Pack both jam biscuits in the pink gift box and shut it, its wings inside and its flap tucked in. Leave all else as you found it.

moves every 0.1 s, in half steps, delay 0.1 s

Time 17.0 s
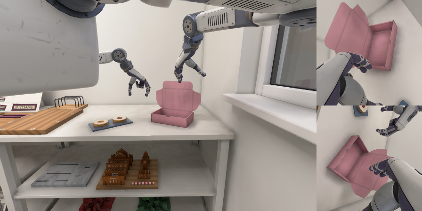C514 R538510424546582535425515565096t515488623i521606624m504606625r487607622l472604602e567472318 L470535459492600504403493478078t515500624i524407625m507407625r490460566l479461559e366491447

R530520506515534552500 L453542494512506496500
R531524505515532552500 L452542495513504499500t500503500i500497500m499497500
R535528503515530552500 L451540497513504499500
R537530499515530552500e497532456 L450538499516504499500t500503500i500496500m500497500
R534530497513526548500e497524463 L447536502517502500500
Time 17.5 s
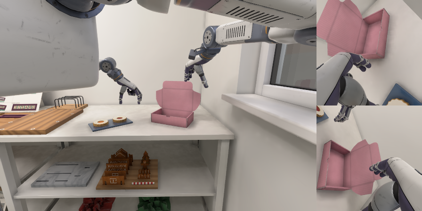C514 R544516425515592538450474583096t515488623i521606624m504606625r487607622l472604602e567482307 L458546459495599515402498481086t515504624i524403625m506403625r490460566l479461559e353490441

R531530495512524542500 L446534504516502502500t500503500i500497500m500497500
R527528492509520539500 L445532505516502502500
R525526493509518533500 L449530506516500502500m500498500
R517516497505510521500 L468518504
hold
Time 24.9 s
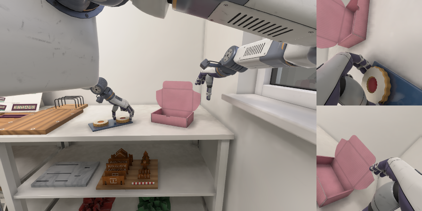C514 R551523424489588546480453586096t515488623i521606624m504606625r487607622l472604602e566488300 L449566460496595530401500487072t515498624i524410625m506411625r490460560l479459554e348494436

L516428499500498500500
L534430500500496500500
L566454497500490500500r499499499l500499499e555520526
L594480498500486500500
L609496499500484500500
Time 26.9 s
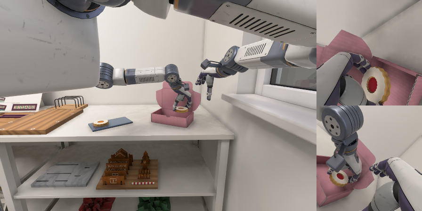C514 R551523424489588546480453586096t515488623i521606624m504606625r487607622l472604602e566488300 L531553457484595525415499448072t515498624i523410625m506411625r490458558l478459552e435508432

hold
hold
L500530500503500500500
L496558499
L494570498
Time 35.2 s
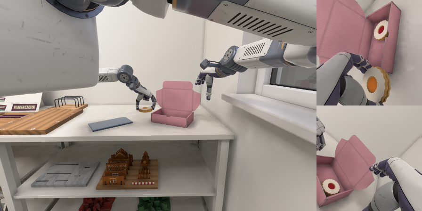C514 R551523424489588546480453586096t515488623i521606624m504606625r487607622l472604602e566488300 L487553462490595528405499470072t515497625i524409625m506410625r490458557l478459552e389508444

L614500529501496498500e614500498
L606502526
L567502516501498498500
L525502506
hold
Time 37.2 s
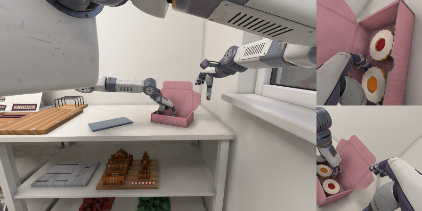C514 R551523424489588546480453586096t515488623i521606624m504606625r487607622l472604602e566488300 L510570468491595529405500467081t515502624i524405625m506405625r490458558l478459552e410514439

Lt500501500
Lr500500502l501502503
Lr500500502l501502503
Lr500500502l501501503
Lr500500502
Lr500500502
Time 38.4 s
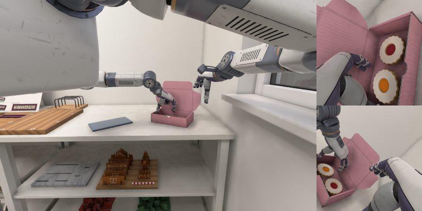C514 R548529426489588546480453586096t515488623i521606624m504606625r487607622l472604602e565491303 L511556467493595529406503467086t515504624i524403625m506403625r490460566l479461559e407509443

R482538512 L497452483508492469500
R482538512 L495462482509490463500
R482538512 L497466480509490463500
R482536512 L498468482508492464500
R484538513 L498468482508492464500
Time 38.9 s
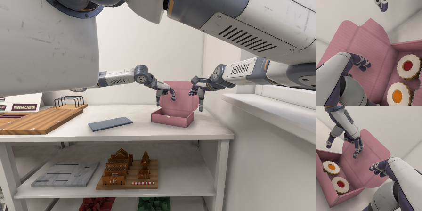C514 R544539429489588546480453586096t515488623i521606624m504606625r487607622l472604602e563496307 L511544463518591537414532462086t515504624i524403625m506403625r490460566l479461559e397515439

R484540513 L497466480511492464500
R482538512 L497466480511490464500
R484536513 L498468482509490463500
R483536510e491514516 L498470482508492464500e485538462
R490522507e495506511 L498482489505496479500e492522477
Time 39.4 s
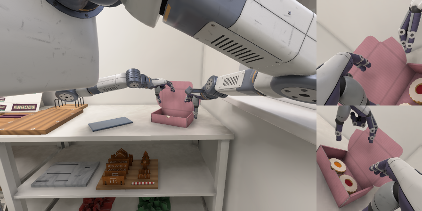C514 R539549433489588546480453586096t515488623i521606624m504606625r487607622l472604602e560501311 L511534459543578546432561459086t515504624i524403625m506403625r490460566l479461559e391526430

R498508503 L501492496503498492500e499508492
hold
hold
hold
Lt517493501i500492498m500496500r500500501
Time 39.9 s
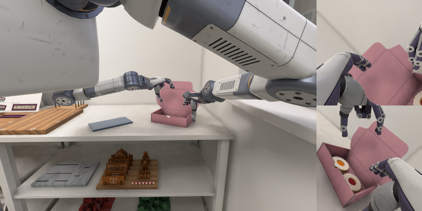C514 R538551433489588546480453586096t515488623i521606624m504606625r487607622l472604602e560501312 L511532458547574548437566459086t515504624i524403625m506403625r490460566l479461559e390527429

Lt545465495i501479492m499486499r499500517l500501506
Lt556437478i502468484m499468493r496473548l496493529
Lt537419460i502464475m498452480r493421546l487460544
Lt499425454i502476481m499466484r493402515l480423522
Li501488488m499482487r496424484l483430500
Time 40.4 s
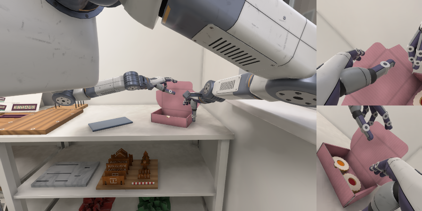C514 R538551433489588546480453586096t515488623i521606624m504606625r487607622l472604602e560501312 L511532458547574548437566459046t576419588i526361602m505354610r484390619l464423606e390527429

Lt482479487i500496495m500493492l495457482
Lt493493496r500489489l500486488
Lt495496498l501494494
Rt517509502i501507497m500503500r500501500 Lt496498500i500499500l501497496
Rt548539497i502520490m500516497r499508497l499502499 Lt497499500
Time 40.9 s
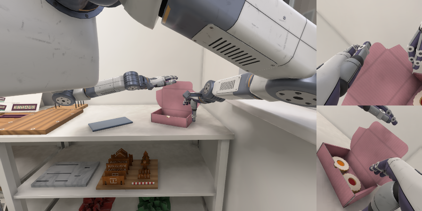C514 R538551433489588546480453586096t519489624i521607624m504607625r487607622l472604602e560501312 L511532458547574548437566459029t557396574i526357597m505347602r482355597l460378586e390527429

Rt559569479i504529482m500529491r498521491l496506496 Lm500499500l500499499
Rt537588459i505531476m500537482r497525486l492512490
Rt498579456i504519482m500529481r496526482l491514488 Li500500499
Rt481549471m501514489l492513487
Rt481521489m501507493r498511490 Li500500499
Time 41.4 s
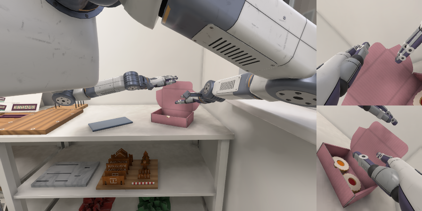C514 R538551433489588546480453586039t573590581i527640601m504649607r484638605l464617593e560501312 L511532458547574548437566459030t555396574i526357597m505346602r482355597l460377585e390527429

Rt488507498i500503496
R497502505t494504498l499502497 L502500501i500500501
R480510528t496502499 L507504515
R465518553 L514506529
R454524568t500500499 L518508540
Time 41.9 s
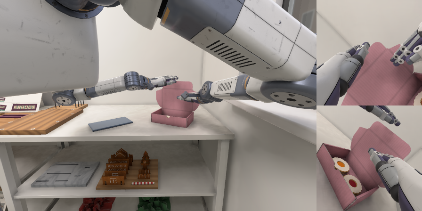C514 R535553439489588546480453586028t555604575i526640601m505653602r482645598l461620588e558504317 L512533460547574548437566460030t555396574i526356597m505346602r482355597l460377585e392526429

R460524567 L518508540i500500499
R474518555 L518506537
R491510540503502500500 L516506533i500500499
R499504522 L512516521
L504526505
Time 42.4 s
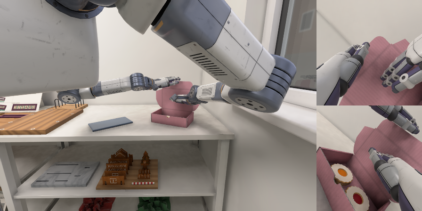C514 R529557451489588546481453586028t556604574i526641601m505653602r482645598l461620588e552508329 L517535469547574548437566459030t555396574i526357596m505346602r482355597l460377585e396525431

L495526489498500499500
L488516479i500500501m500503503
L485514472m500503503e484508491
Rr500501499 L484514474m500503502l501503503
L485516472m500501500r500500501l501503504
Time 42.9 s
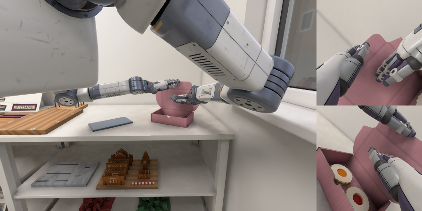C514 R529557451490588547480452586028t556604574i526641601m505653602r483645598l461620588e552508329 L514538464548573548438567460030t555396574i527356597m504346601r482355597l460375583e393528428

L485518472m500501501
L486524475m500500501r500502502l500503504
R503500495r498501498 L488530479m500501501r500503503l500504505
R521504463 L490538486m500503503
R538510429499502502500r498500499 L493546490
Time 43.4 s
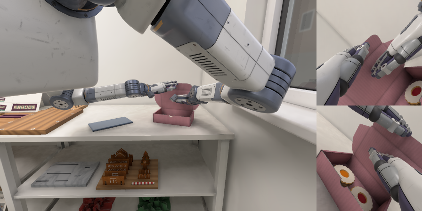C514 R530556448490588547480452586028t556604574i526641601m505653602r482644599l461621588e553508327 L512541458548572549438568461030t555396574i527356597m504345599r483353595l461374581e390531424

R541506424494506513500r499503496 L495550497m500503503l499506507
R528496444489512522500r500503496 L499544502m500503503r499503504
R521486456486514527500 L499530504m500501502r500501501l499505505
R518486454488516528500 L497528505m500500501r500500499l499505505e500502497
R519484452488516528500 L499524504m500499500r500499499e501500498
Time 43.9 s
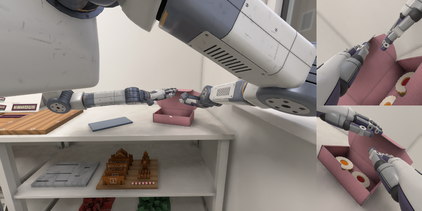C514 R538555432479589541497457590028t556604574i526641601m505653602r482643600l461621588e558505311 L511551458547574548437566460029t555396574i527356597m504347603r482356598l461379587e389534420

R519488452488516528500 L504524508
R521486453488516528500 L506522509l499502502
R518490457489514526500 L505520513
R512492472493508517500 L503514510r500500499l500501501
R504496491 Lm500499499l500500499
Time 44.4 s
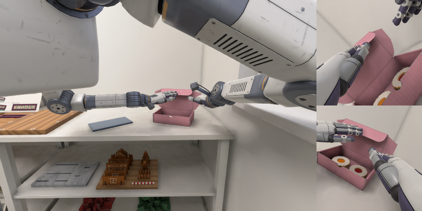C514 R542552421464586537517467593028t556604574i526641601m505653602r482643600l461621588e560501301 L512555460547574548437566459030t555396574i527356597m504346602r482354596l460380588e391534419

Lr500502502
Lm500501501l500499499
Lr500502502l501498499
Lm500502502r500502503l501498499
R502500501499502502500 L500500497m500501501r500502503l500499499
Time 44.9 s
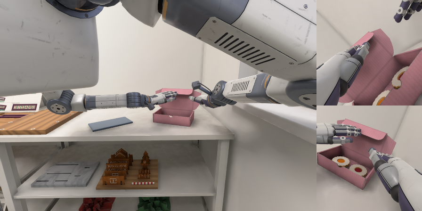C514 R541552421464586537517468593028t556604574i526641600m505653602r482643600l460621588e560501301 L512555460547574548437566459030t555396574i527356597m504346601r482354596l460378586e391534419

R503494507496504509500 L491496479m500501500
R504488515495508518500 L481490457494498498500m500501501r500503503
R505482518495512521500 L474480454482494495500
R505482518494512523500 L472468463470490491500r500502503
R507482517494512523500 L473464476465488490500r500499499e480496503
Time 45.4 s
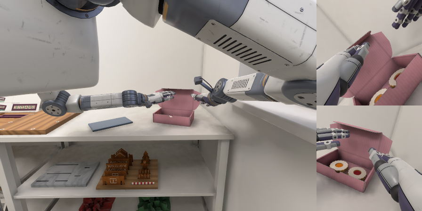C514 R542549424456582536527473593028t556604574i526641600m505653602r482643600l460621588e560501303 L508552452548576543440564452029t555396574i527356597m504347602r482357599l460378586e387536417

R507484517494512523500 L474468482464488489500e480494503
R507484517494512523500 L474474492463490486500e480496501
R505484518494512523500 L476476495464490485500r500501500e480500498
R505484518494512523500 L474478502466488483500r500497496e481500496
R506484516494512523500 L475478504467488484500
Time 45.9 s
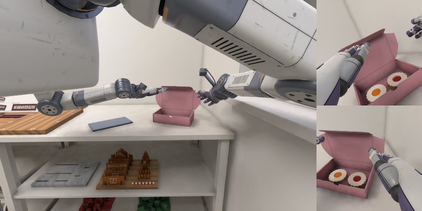C514 R543544429442573537542487590029t556604574i526641600m505653602r482643600l460621587e560501307 L501544448555581520455550426029t555396574i527356597m504347602r483360603l460378585e381535416

R506482516494510523500l500502498 L475482507467488484500
R505482518495510524500 L476484510467488481500
R506484519495512524500l500500499e502492514 L475486512467488481500
R505486518494512523500l500501499e502490514 L474486513468488482500
R506484519494512523500l500500499 L475484514467488481500
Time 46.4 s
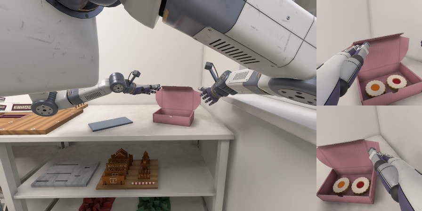C514 R544539433432561540552502585029t556604574i526641600m505653602r482643600l460622586e561500311 L494540450566575504470531410029t555396574i527356597m504347602r483358602l460378585e375535414

R505484521494512523500 L477486515467488481500
R507484525494512523500 L478488517468488482500
R508484527495514521500 L482488519469488481500e484498498
R507484532497514522500 L485486521468488480500
R509484539497514522500 L489486526468486480500
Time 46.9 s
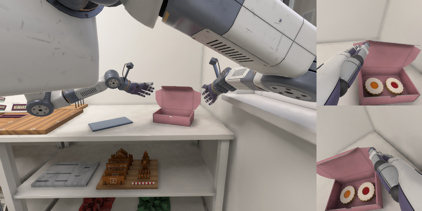C514 R546535440426549546560517579029t556604574i526641600m505653602r482643600l460622585e560500316 L490536454578561491484506402029t555396574i527356597m504347602r483358602l460378585e371534413

R510486544498514523500 L494486533469486481500
R511486550499516522500 L502488538471484479500
R512488552498516520500 L514486549472482478500
R512486552498516520500 L524486559473480479500
R512488552499516522500 L534484566476480478500e559506510
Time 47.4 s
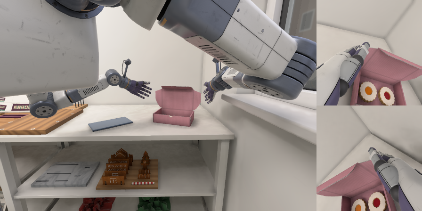C514 R548531452424536554564529571029t556604574i526641600m505653602r482643600l460623585e558500325 L491532464589544489496484401029t555396574i527356597m504347602r483358602l460378585e374536412

R513488551499516522500 L538484568476480478500
R512486552499516519500 L538484568475478477500
R510486551499516519500 L536484567473478479500
R510486551498516520500 L538484568473478479500
R511486547498516520500 L534484566478480479500
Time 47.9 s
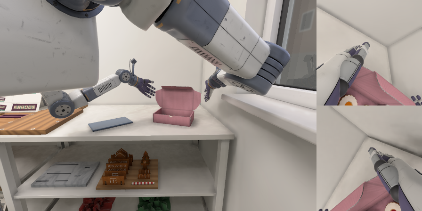C514 R551526466427521565567544560029t556604574i526641600m505653602r482643600l460623585e552500339 L502526483597523499509459409029t555396574i527356597m504347602r483358601l460378585e395537415

R507492532498510513500 L523490541485486487500
L508496516
R500498500
hold
hold
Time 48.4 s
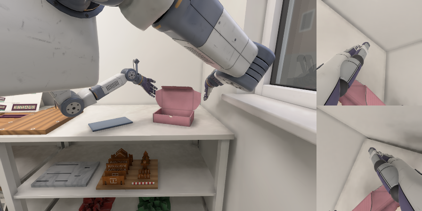C514 R552525471429517568567548557029t556604574i526641600m505653602r482643600l460623585e551499343 L505525489598517504512452413029t555396574i527356597m504347602r483358601l460378585e401536416

hold
R502502501
R502502501
hold
hold
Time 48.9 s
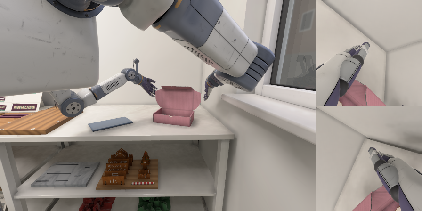C514 R553525471429518568567548557029t556604574i526641600m505653602r482643600l460623585e550499343 L505525489598517504512452413029t555396574i527356597m504347602r483358601l460378585e401536415

hold
R490498500503502500500 L508498496
R482496502e509492494 L516498492
R476496503e508490496 L518496488
R479496502 L515498489
R480502501 L514500488e505500496
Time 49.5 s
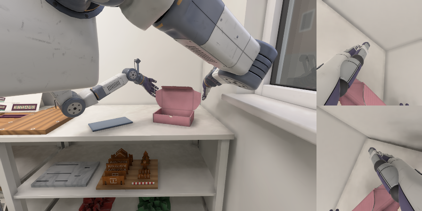C514 R549524471430517569567547557029t556604574i526641600m505653602r482643600l460623585e552498343 L508524487598517504512452413029t555396574i527356597m504347602r483358601l460378585e404537415

R482500497 L512502486
R483500493 L509500484
R483500490 L505500482
R478500487r500501498l499500501 L506500475
R473500483r500501497 L508500469r500497496
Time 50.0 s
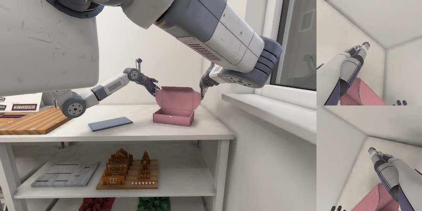C514 R545525470430518569568547557029t556604574i526642600m505653602r482644599l461624583e554497340 L509525484598518504513453413029t555396574i527356597m504347602r483357601l460376583e404538413

R467498484l499498503 L511500466r499497496l501502503e494506491
R463498486i500500499r500502496l500496505 L516500467r499498496e489500502
R467500491500500503500i500501499r500500499l500496504 L517500473r499497495l501502503e493500500
R467502494i500501499l501496504 L520500475500500497500r500500499l500502502e506504492
R467500499500500503500i500501498r500500499l500499501 L523500477500500497500r500501500l500502502e508502496
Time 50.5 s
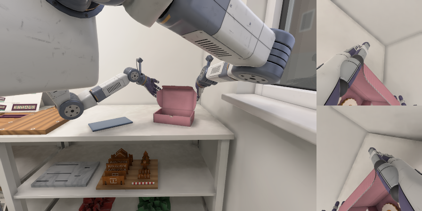C514 R538525466430517569568547557028t556604574i526641600m505653602r483641602l460622586e556494337 L512525476598518504512453413029t555396574i527356597m504347602r482357600l460377585e404538411

R468500500502502504500i500502497r500504495l500499501 L525502478500500497500e505498503
R471502489r499504495 L513504475r500497496e495502497
R471508475r499502497 L501508464498500496500r499498497e488510482
R475514465r498500499 L493514458r498499498
R477520464r497496503 L493518458
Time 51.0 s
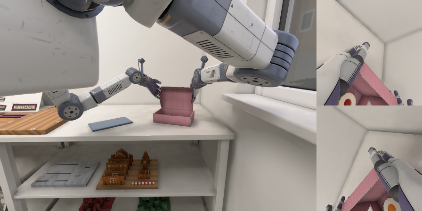C514 R533526462431517571569547556030t556604574i527643597m505653602r485646596l460622585e556498332 L514526470598517506513453413029t555396574i527356597m504347602r485355597l460377586e402540409

R479524468r496499499l501499501 L494524464r496500499
R479528471r496496503 L493530468r496501499
R480534473r495499498 L494534471r496504502
R482534477r495496502 L495532472r495501499
R486524488r495498500l500499502 L498522482r495503500l500501500
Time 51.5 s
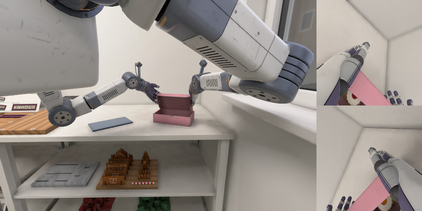C514 R530532454431517571569546556030t556604574i527643597m505653602r484647595l460622585e556505325 L511532462598517506513453413029t555396574i527356597m504347602r484354596l460378586e398543401

Rr495498500 Lr495502499
Rr496498501l500500501 Lr498503502
Lr499502503l500501502
Rr499498503 Lr500502505l500501501
R494504498498494496500r500498504l500499500 L502504497502506504500r500503505l500501502
